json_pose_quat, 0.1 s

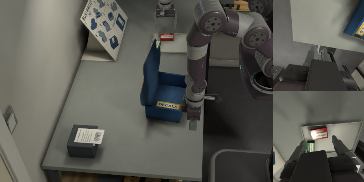R 506 -499 88, -1 1 -100, -99 -11 1, 91. L 328 254 142, 1 1 -100, 0 -100 -1, 28. Base. Camera 321 1311 1321, 15 -71 -68, -99 -14 -7
{"right": {"position": [0.506, -0.499, 0.088], "rotation": [0.000, 0.744, -0.668, -0.004], "gripper": 0.091}, "left": {"position": [0.328, 0.254, 0.142], "rotation": [0.003, -1.000, 0.001, -0.004], "gripper": 0.028}, "base": [0.000, 0.000, 0.000]}

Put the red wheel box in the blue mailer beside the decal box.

{"right": {"position": [0.502, -0.499, 0.069], "rotation": [0.000, 0.744, -0.668, -0.005]}}
